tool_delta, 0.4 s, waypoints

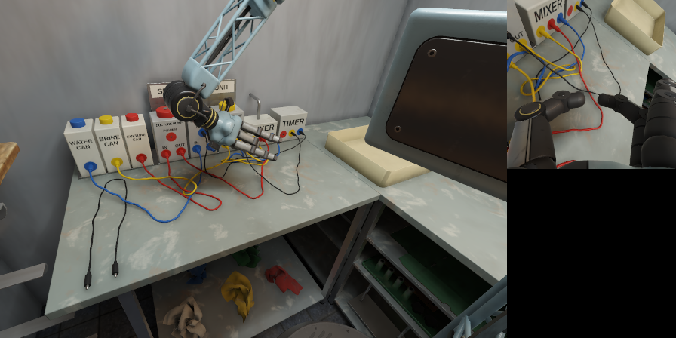R 8 391 698, 62 67 41, 74 -32 -59, 19, tips 0 -22 158, 30 116 165, 0 20 160, -30 122 159. Camera 1332, 4 56 83, 100 -7 0

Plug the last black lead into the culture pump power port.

R418497412467478541499t500500500i500508493m500500500r500504496
